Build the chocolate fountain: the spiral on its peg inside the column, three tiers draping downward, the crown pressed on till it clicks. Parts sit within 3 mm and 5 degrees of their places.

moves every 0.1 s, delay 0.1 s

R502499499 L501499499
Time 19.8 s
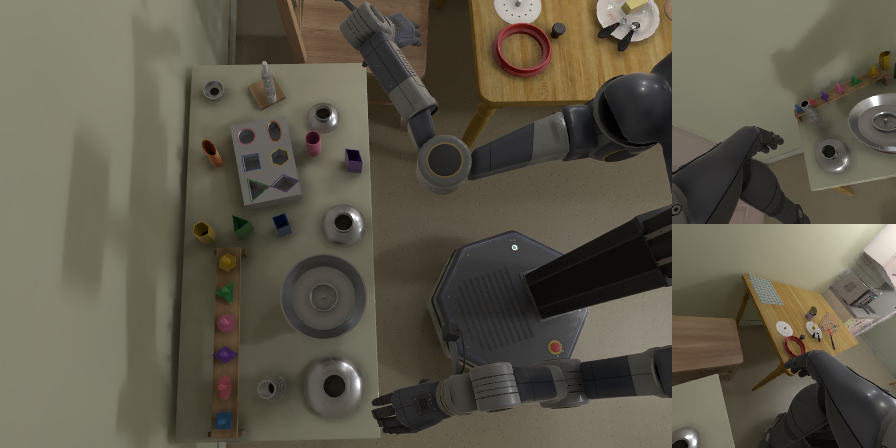C576 R528791422494600501577504563096t515488623i521606624m504606625r487607622l472604602e547742334 L532788236500600500595500530096t515512623i521394624m504394625r487393622l472396602e609794241

hold
Ri501500500r500489501l500498501
Ri502500500m501500500r500458494l502476507 L502500500
R501499500m502500500r502437467l506446496
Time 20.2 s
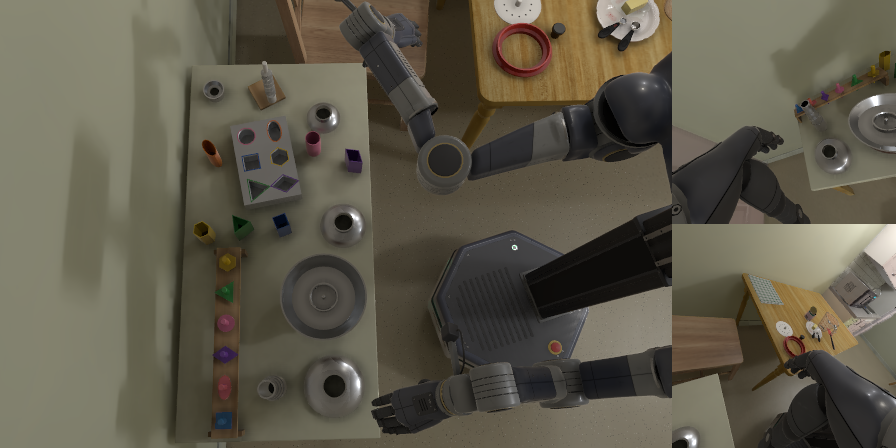C576 R528791422494600501577504563096t515488623i522605624m504606625r487598623l472602604e547742334 L532788236500600500595500530096t515512623i521394624m504394625r487393622l472396602e609793241

Rm502500500r503451448l507440468
Ri501500500l505464455
Rl501490466
Rl500501485
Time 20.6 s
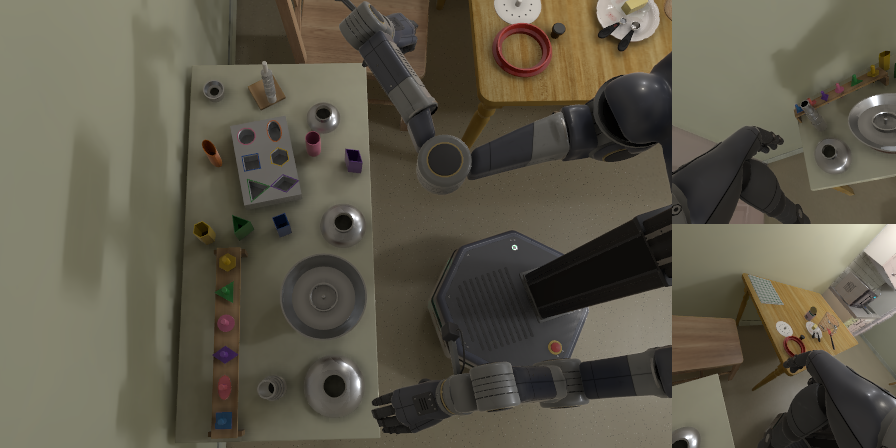C576 R528791423494600501577504563096t515488623i523605624m506606625r490539572l479537569e547742335 L532788236500600500595500530096t515512623i521394624m504394625r487393622l472396602e609794241

Rr500500498l500501496
R501499500r500501496l500501497
R499499504502499502500r500501496
R496500511505499505500r500500498e501510503
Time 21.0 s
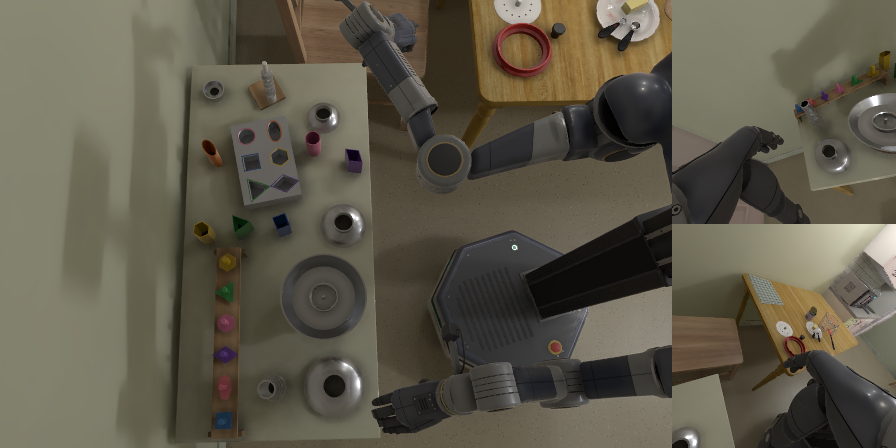C576 R527791423493600501577504564096t515488623i524605624m506606625r490540568l478539560e547742335 L532788236500600500595500530096t515512623i521394624m504394625r487393622l472396602e609794241

R492500518507498508500r500500499e502518506
R487500524510496510500e503523508
R482498528512495513500e505527509
R477495531514493515500e507531512
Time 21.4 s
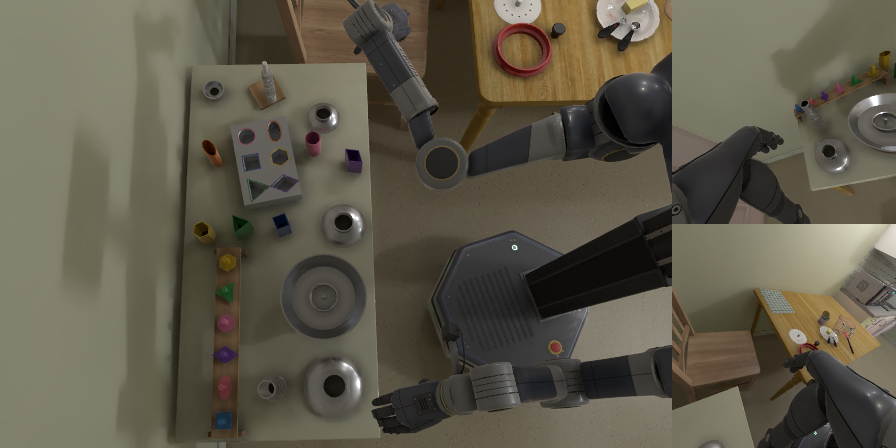C576 R522791432480597513573506568096t515488623i524605624m506606625r490540566l478539559e548749337 L532788236500600500595500530096t515512623i521394624m504394625r487393622l472396602e609794241

R472492530516490516500e510534513
R467489526517488517500e513536513
R464488519517487518500e516538513
R462489511516485518500e520538513
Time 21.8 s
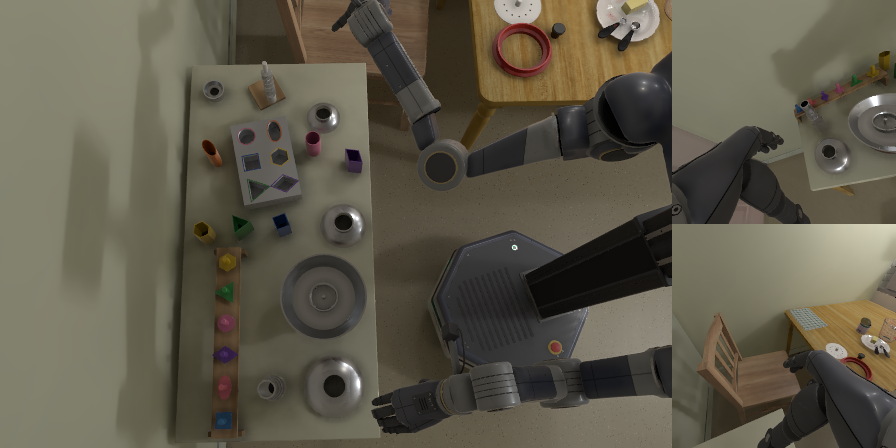C576 R507787446455584530560505580096t515488623i524605624m506606625r490540566l478539559e552763343 L532788236500600500595500530096t515512623i521394624m504394625r487393622l472396602e609794241

R460490502514483518500e522536513
R461493492512482517500e524534512
R465496484509482516500e525531510
R469499478507483515500e524527509
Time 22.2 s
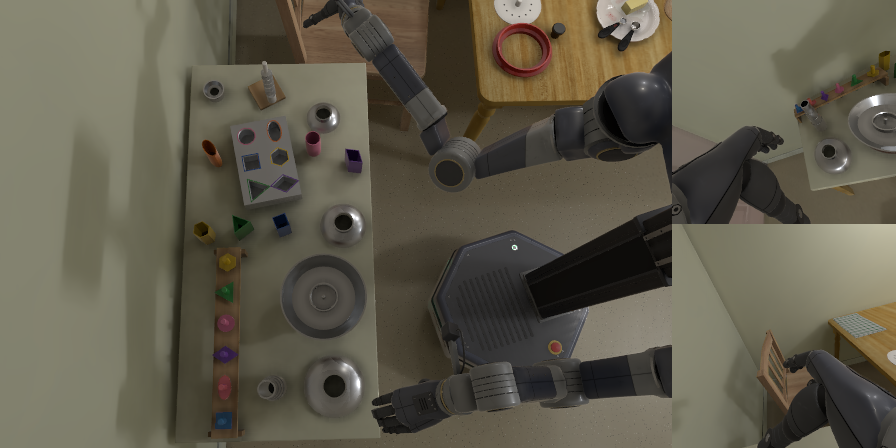C576 R488784445428563529537500593096t515488623i524605624m506606625r490540566l478539559e561779349 L532788236500600500595500530096t515512623i521394624m504394625r487393622l472396602e609794241

R475503475505485513500e523523507
R481505475502487511500e520518506
R486504478501489508500e515513504
R491504484501493506500e511509503
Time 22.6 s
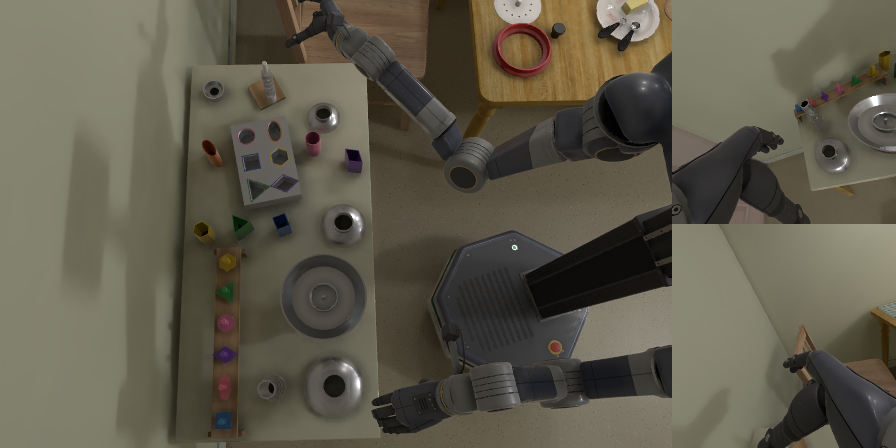C576 R476785435413548515517500599096t515488623i524605624m506606625r490540566l478539559e571789352 L532788236500600500595500530096t515512623i521394624m504394625r487393622l472396602e609793241

R496502490500496504500e506505502
hold
hold
hold
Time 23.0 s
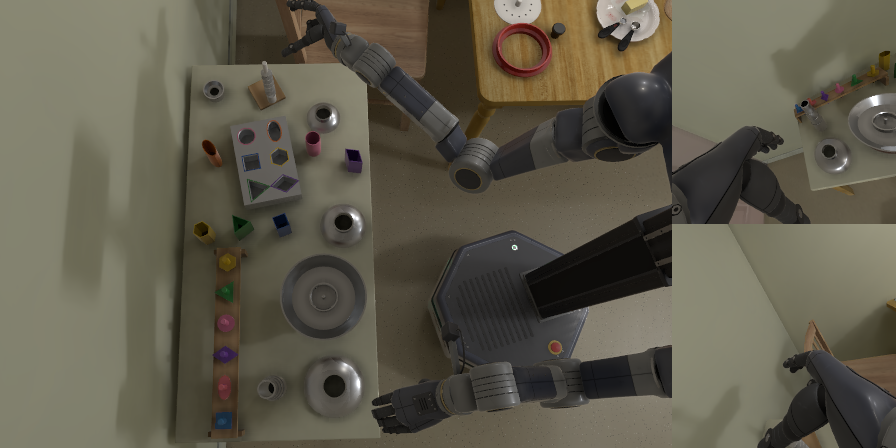C576 R474786431411544510512500599096t515488623i524605624m506606625r490540566l478539559e574792353 L532788236500600500595500530096t515512623i521394624m504394625r487393622l472396602e609794241

hold
hold
R502498499
R503497498
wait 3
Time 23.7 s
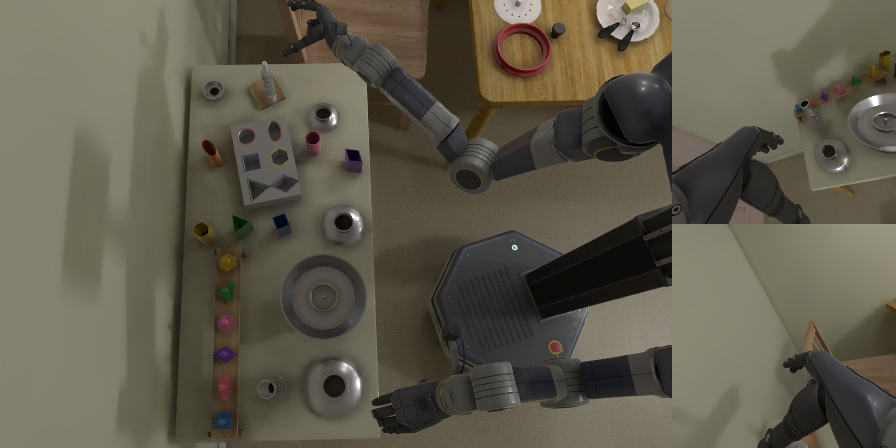C576 R475785431411544510512500599096t515488623i524605624m506606625r490540566l478539559e574792352 L532788236500600500595500530096t515512623i521394624m504394625r487393622l472396602e609794241

R501500500
R501503500e499503501 L501503499e499503500
R502507500e499509501 L501509499e499509500
R502513499e499515500 L502514499e499515500
R501518499e499519500 L502518499e500519500
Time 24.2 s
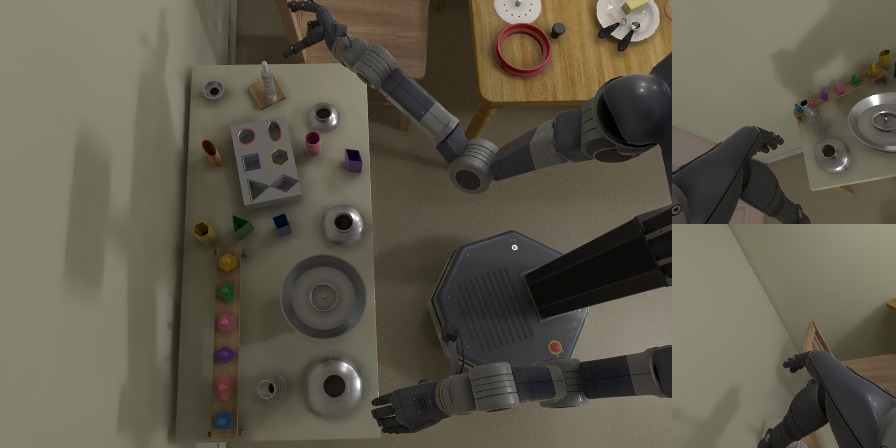C576 R474787431411544510512500599096t515488623i524605624m506606625r490540566l478539559e574794353 L532790236500600500595500530096t515512623i521394624m504394625r487393622l472396602e609796241

R501522499e500521500 L501523500e501521500
R502524499e501521500 L501525500e503523500
R502521499e500520500 L502522499e502521500
R502519500e499519500 L502519499e500520500
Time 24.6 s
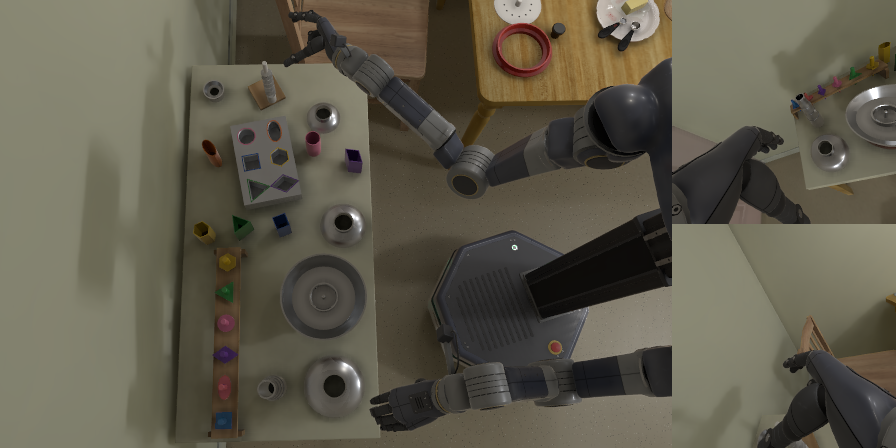C576 R474798431411544510512500599096t515488623i524605624m506606625r490540566l478539559e575803353 L532800236500600500595500530096t515512623i521394624m504394625r487393622l472396602e610805241

R501518500e499519500 L502519499e500520500
R501519499e499519500 L501520499e500520500
R501517499e499519500 L501519499e499519499
R502518499e499519500 L501519500e499519499
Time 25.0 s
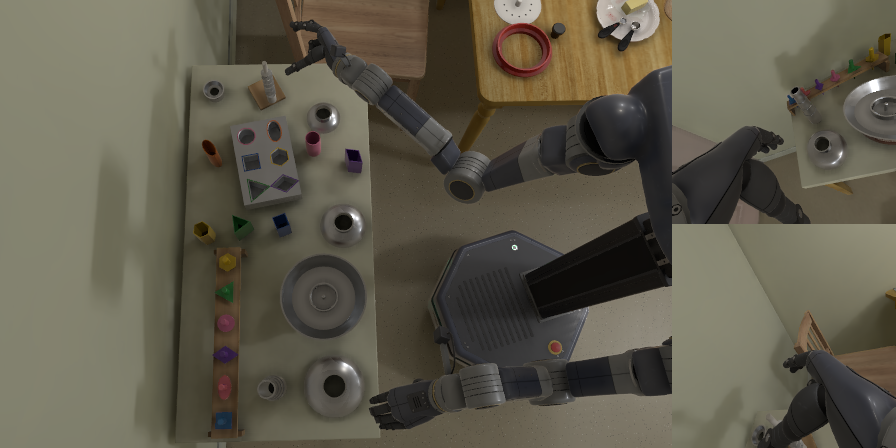C576 R474807431411544510512500599096t515488623i524605624m506606625r490540566l478539559e575812353 L532809236500600500595500530096t515512623i521394624m504394625r487393622l472396602e610814241

R502517499e499519500 L501518500e499519500
R502518499e499519500 L502519499e499519500
R501519500e499519500 L502519499e500520500
R501519500e499519500 L501519499e500520500
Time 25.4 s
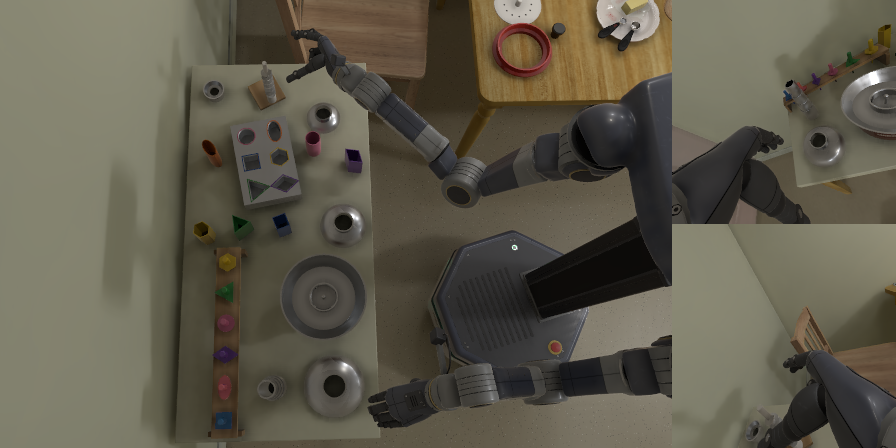C576 R475815431411544510512500599096t515488623i524605624m506606625r490540566l478539559e575821353 L532818236500600500595500530096t515512623i521394624m504394625r487393622l472396602e610823241

R501517500e499519500 L501519499e499519500
R502517499e499519500 L501519500e499519500
R502517499e499519500 L501518500e499519500
R501519499e499519500 L502519500e499519500
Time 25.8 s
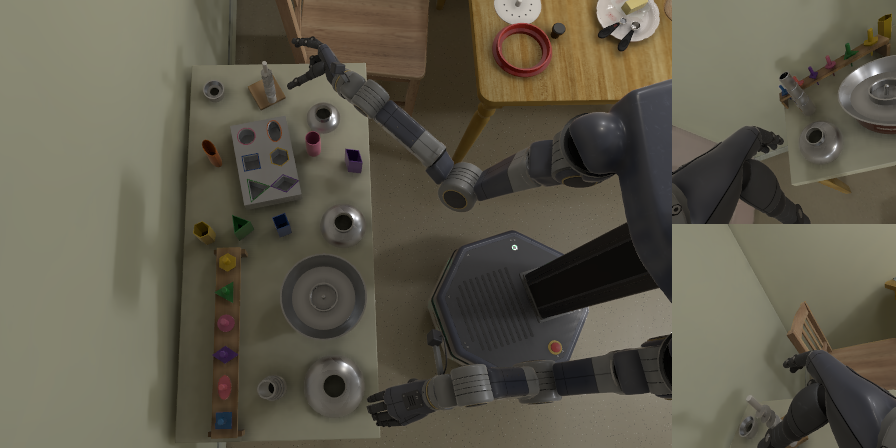C576 R474824431411544510512500599096t515488623i524605624m506606625r490540566l478539559e575830353 L532827236500600500595500530096t515512623i521394624m504394625r487393622l472396602e610832241

R501518499e499519500 L502519499e499520500
R501515499e498519500 L501516499e497518499
R501510499e497515500 L501510499e495514499
R501504500e498508500 L501505499e497507499
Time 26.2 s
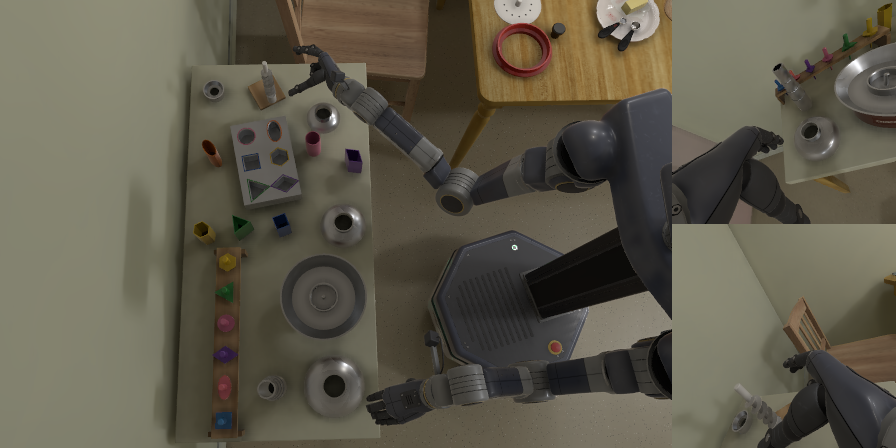C576 R474833431411544510512500599096t515488623i524605624m506606625r490540566l478539559e575838353 L532835236500600500595500530096t515512623i521394624m504394625r487393622l472396602e609840241

R502500500
hold
hold
hold
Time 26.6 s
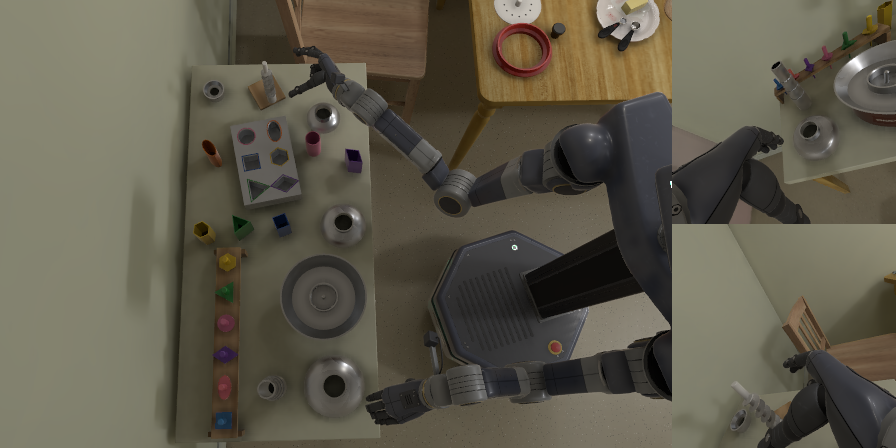C576 R475834431411544510512500599096t515488623i524605624m506606625r490540566l478539559e574840353 L532836236500600500595500530096t515512623i521394624m504394625r487393622l472396602e609842241

R500500499t500501500i500499500m500499500
R495501500t500509501i500488501m500491500
R489502500500499500500t500512501i500485501m500488500
R484503501t500514501i500487500m500488500
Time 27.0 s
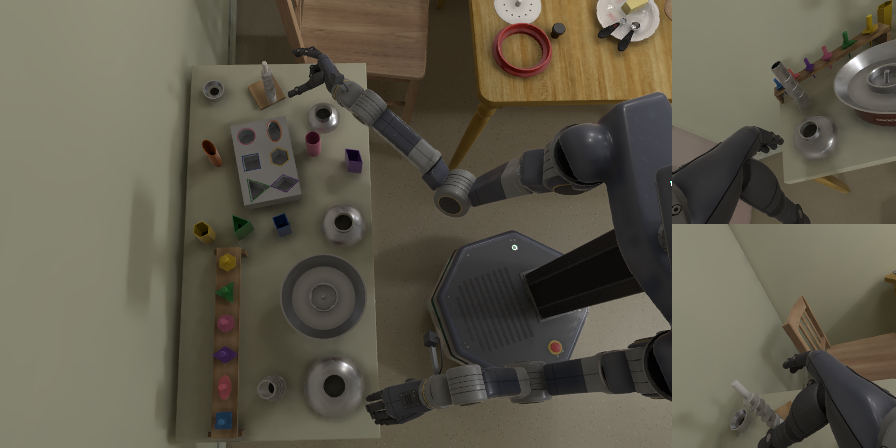C576 R473834431411544510512500599096t515491624i524601625m506603625r490540566l478539559e574840353 L532836236500600500595500530096t515512623i521394624m504394625r487393622l472396602e609842241

R482504501t500511500i500488500m500488500
R483504501t500512500i500488500m500488500
R484503502t500513500i500489500m500488500
R485502502t500505500i500495500m500490500
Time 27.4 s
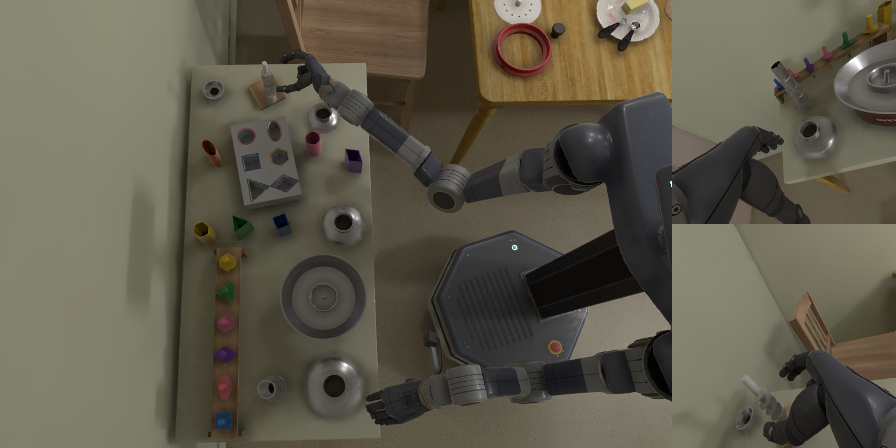C576 R465836432411544509511500599062t515507624i524582625m506587625r490540566l478539559e569836355 L532836236500600500595500530096t515512623i521394624m504394625r487393622l472396602e609842241

R486502501t500503500i500497500m500495500
R489502500t500503500i500499500m500497500
R492501500
R496499500t500504500i500497500m500497500
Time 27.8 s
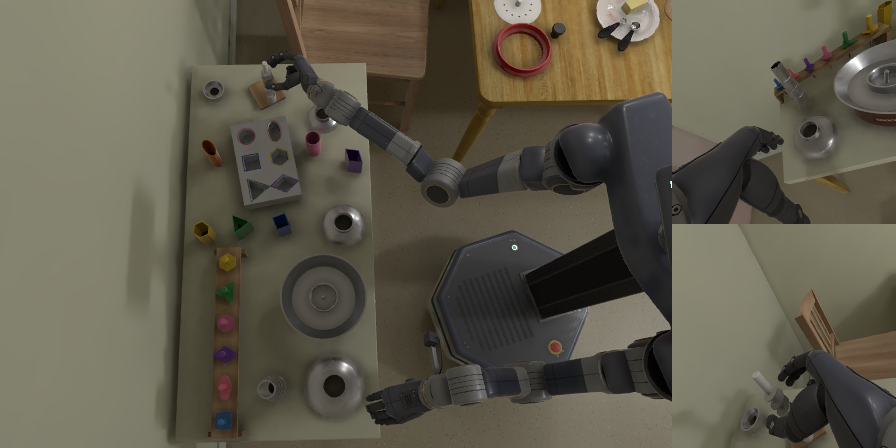C576 R458838432411544509511500599047t515515625i524576625m506577625r490540566l478539559e565831357 L532836236500600500595500530096t515512623i521394624m504394625r487393622l472396602e609842241

Rt500501500i500499500m500499500
Ri500501500
Rm500501500
Rt500504500i500495500m500496500
Rt500505500i500495500m500495500
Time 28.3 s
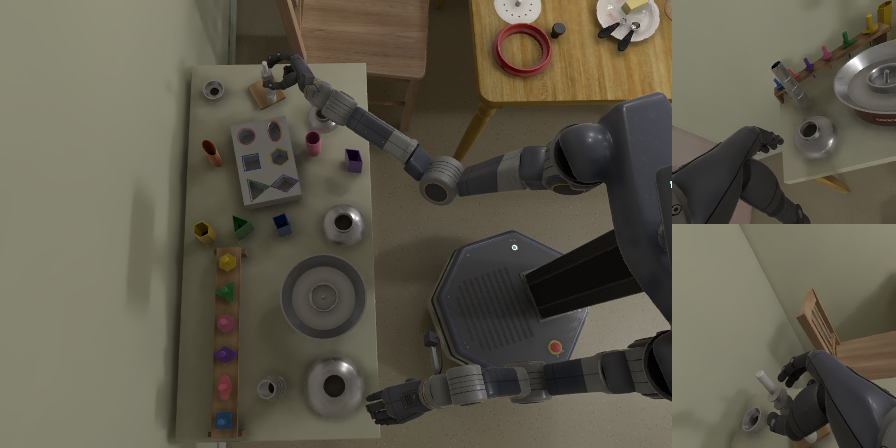C576 R457838432411544510511500599044t515517625i524576625m506576625r490540566l478539559e564830357 L532836236500600500595500530096t515512623i521394624m504394625r487393622l472396602e609842241

Rt500505500i500495500m500495500
Rt500505500i500495500m500495500
Rt500504500i500495500m500495500
Rt500505500i500495500m500495500
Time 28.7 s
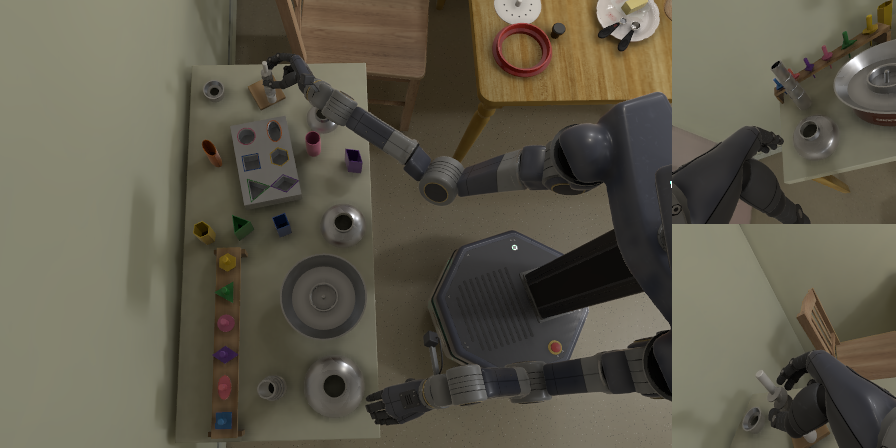C576 R457838432411544510511500599032t515523625i524570625m506570625r490540566l478539559e564830357 L532836236500600500595500530096t515512623i521394624m504394625r487393622l472396602e609842241

Rt500505500i500495500m500495500
Rt500500499i500497500m500497500
Rt500510497i499496498m500496498r500500499l501500499
Rt501521494i499492497m500492496r500500497l501500497
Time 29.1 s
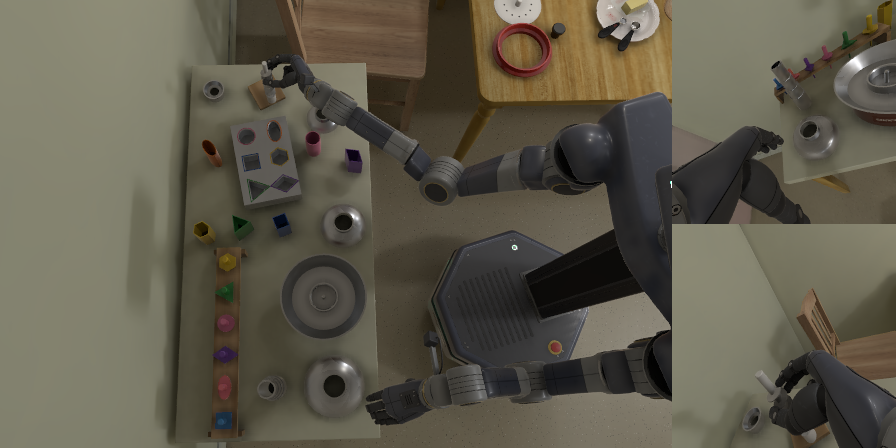C576 R457838432411544510511500599026t515525625i524565626m506565626r490540566l478539559e564830357 L532836236500600500595500530096t515512623i521394624m504394625r487393622l472396602e609842241

Rt503528491i498489496m500489495
Rt503526491r500500497l501500497
Rt503525492i498487496m499488495r500500497
Rr500500497l500500498
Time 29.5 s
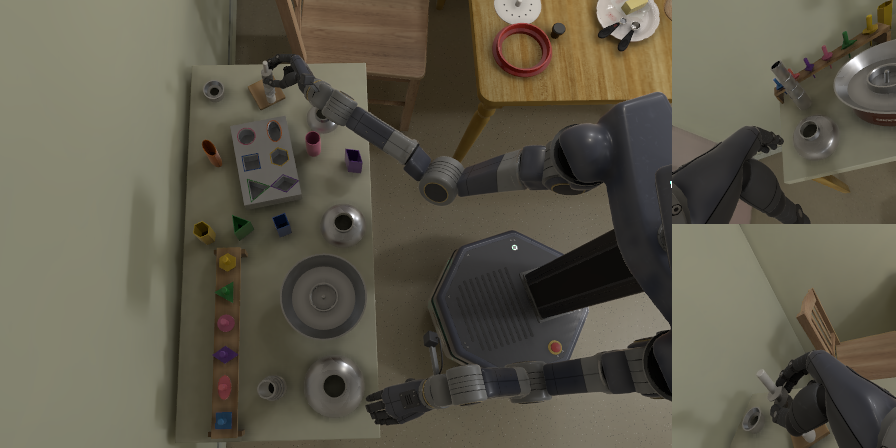C576 R457838432411544510511500599023t515528624i523565625m507565625r490540563l479539556e564830357 L532836236500600500595500530096t515512623i521394624m504394625r487393622l472396602e609842241

Rr500500497l500500498
R501498499
R502490500r500501497l500501498
R502480500
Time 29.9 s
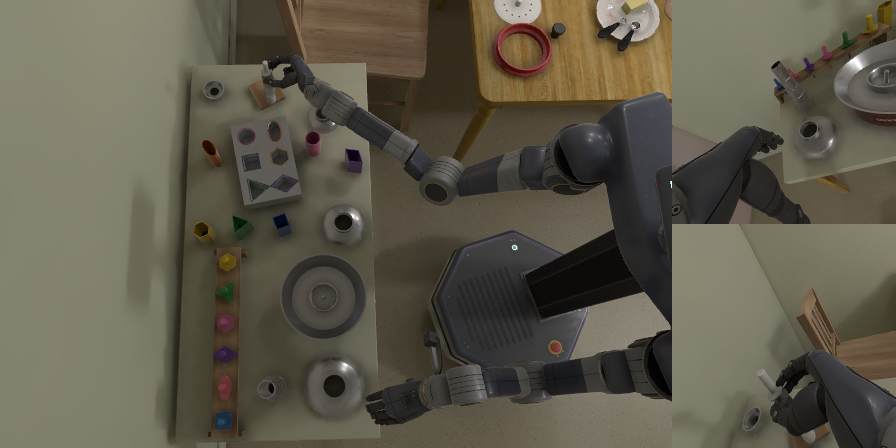C576 R457838432411544510511500599023t515527624i523565625m506565625r491539560l479539554e564830357 L532836236500600500595500530096t515512623i521394624m504394625r487393622l472396602e609842241

R501469499
R501461498t502525492r499501499l500501499
R504456493501497500500
R506455485500494500500
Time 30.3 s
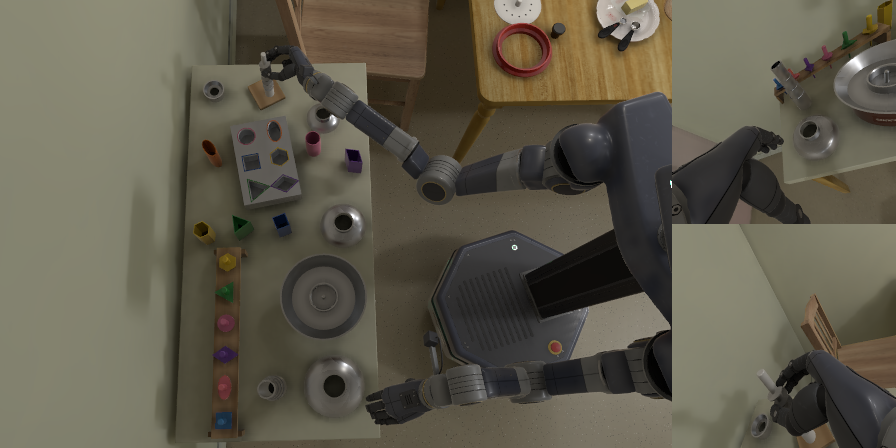C576 R457826432411544510511500599022t515527624i523565625m506565625r490541557l479541552e561827357 L532836236500600500595500530096t515512623i521394624m504394625r487393622l472396602e609842241

R509464471500492500500r500501499l500501499
R512475458500491500500
R514487451500491500500
R514493449500491500500r500502499
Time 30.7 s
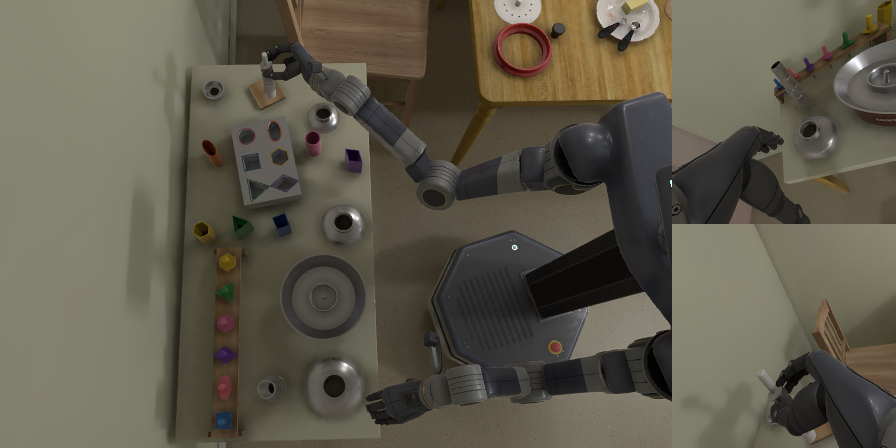C576 R461811420410544500500500600022t515528624i523565625m506565625r490542556l478542551e562828352 L532836236500600500595500530096t515512623i521394624m504394625r487393622l472396602e609842241

R514497449500491500500
R514498449500491500500
R514498449500491500500
R515497449500491500500
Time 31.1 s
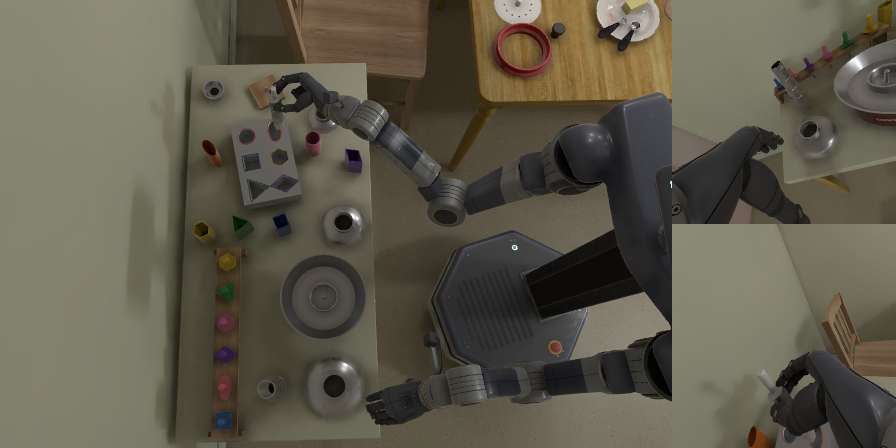C576 R466809397411544488486500599022t515528624i523565625m506565625r490543555l478542551e569836344 L532836236500600500595500530096t515512623i521394624m504394625r487393622l472396602e609842241

R515497449500491500500
R514497449500491500500
R514497449499491501500
R514497449499491500500
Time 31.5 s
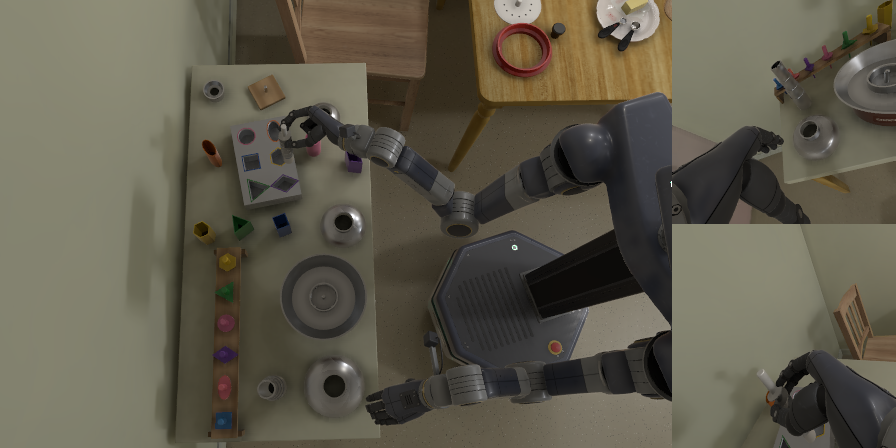C576 R473808374414544476473500596022t515528624i523565625m506565625r490543555l478542551e576841338 L532836236500600500595500530096t515512623i521394624m504394625r487393622l472396602e609842241

R514497449500491500500
R514497450500491500500e513505487
R513498450500491500500
R513499449500491500500
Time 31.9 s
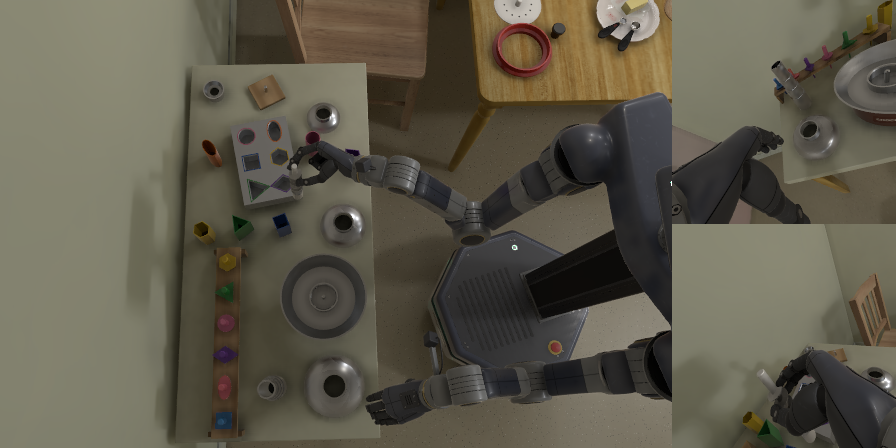C576 R479807351418544464460500592022t515528624i523565625m506565625r490543555l478542551e583844333 L532836236500600500595500530096t515512623i521394624m504394625r487393622l472396602e609842241

R514500449500491500500
R514501450500491500500
R514503450500491500500
R514503450500491500500
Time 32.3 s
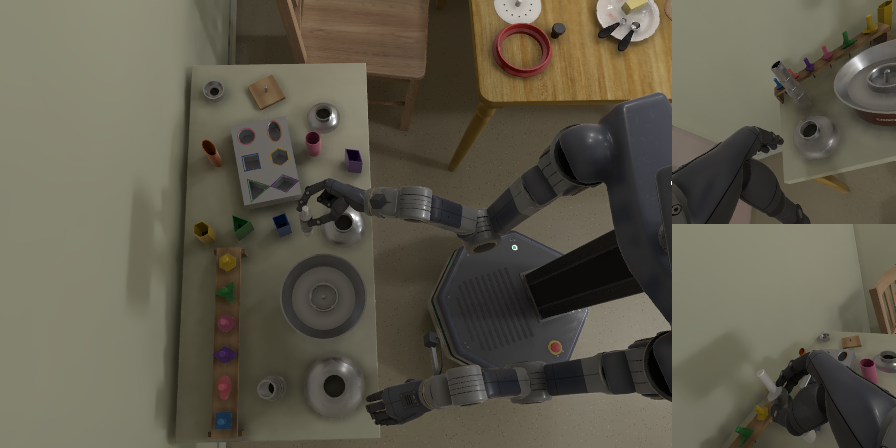C576 R485807328423544453448500586022t515528624i523565625m506565625r490543555l478542551e588846330 L532836235500600500595500530096t515512623i521394624m504394625r487393622l472396602e609842241

R513504452500491500500
R512504454500492500500
R511503460500493500500
R510503466500495500500
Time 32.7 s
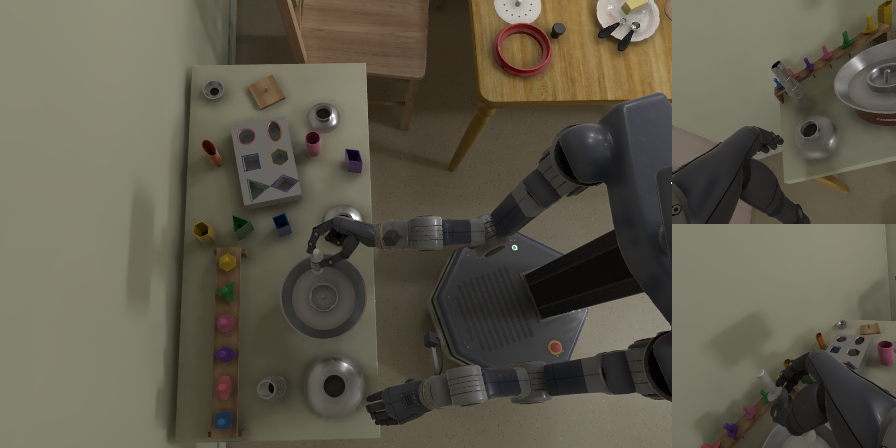C576 R490809306430544444438500578022t515528624i523565625m506565625r490543555l478542551e592847327 L532836235500600500595500530096t515512623i521394624m504394625r487393622l472396602e609842241

R508502474500497500500
R505501483
R503500491
hold
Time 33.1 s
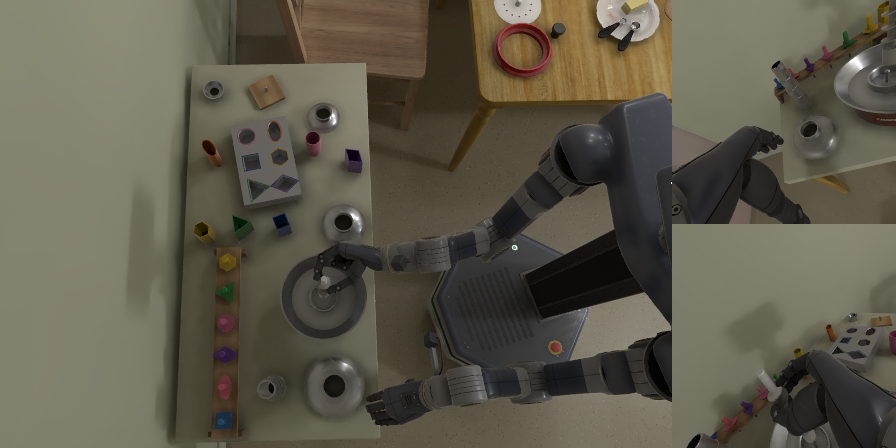C576 R494810293433544441434500575022t515528624i523565625m506565625r490543555l478542551e594847325 L532836235500600500595500530096t515512623i521394624m504394625r487393622l472396602e609842241

hold
hold
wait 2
R500500502
hold
